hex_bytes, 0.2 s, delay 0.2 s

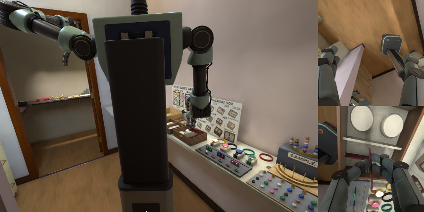R 225 469 1051, 6 100 5, 72 -8 69, 0, tips 0 -8 144, 12 7 146, -12 7 146. L -541 -43 1006, 0 100 0, 100 0 -4, 126, tips 0 75 145, 12 -74 147, -12 -74 147. Base. Camera 569, -1 26 97, 100 5 0

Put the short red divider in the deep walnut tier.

80A80B83E805818801FFF800800800800800800800800800800800800800800800000800800800800800800800800800800800800
